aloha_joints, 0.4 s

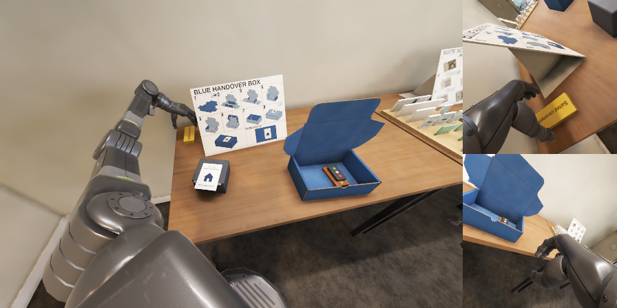R joints 50 70 -43 122 60 -47 23, 497 -241 940, 30 15 -94, 83 44 33, 30, tips 15 24 124, 24 69 125, 7 69 125, -10 40 66, -21 39 60. L joints 40 70 -4 46 90 -86 -82, 426 681 880, 10 12 -99, -76 65 0, 89, tips 15 5 125, 21 -99 126, 4 -98 126, -12 -99 121, -28 -99 105. Torso joints 239. Base. Head 41 42. Camera 100 56 1329, 50 49 -72, 65 -76 -6
[0.706, 1.218, -0.070, 0.799, 1.573, -1.497, -1.437, 0.92, 0.015, 0.005, 0.125, 0.021, -0.099, 0.126, 0.004, -0.098, 0.126, -0.012, -0.099, 0.121, -0.028, -0.099, 0.105, 0.873, 1.225, -0.748, 2.130, 1.047, -0.820, 0.407, 0.31, 0.015, 0.024, 0.124, 0.024, 0.069, 0.125, 0.007, 0.069, 0.125, -0.010, 0.040, 0.066, -0.021, 0.039, 0.060, 0.239, 0.000, 0.000, 0.000, 0.712, 0.730]

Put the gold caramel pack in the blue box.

[0.734, 1.210, -0.086, 0.784, 1.556, -1.494, -1.444, 0.92, 0.015, 0.005, 0.125, 0.021, -0.099, 0.126, 0.004, -0.098, 0.126, -0.012, -0.099, 0.121, -0.028, -0.099, 0.105, 0.873, 1.225, -0.748, 2.129, 1.049, -0.820, 0.406, 0.32, 0.016, 0.023, 0.124, 0.024, 0.069, 0.125, 0.007, 0.069, 0.125, -0.010, 0.040, 0.067, -0.021, 0.039, 0.060, 0.239, 0.000, 0.000, 0.000, 0.711, 0.730]
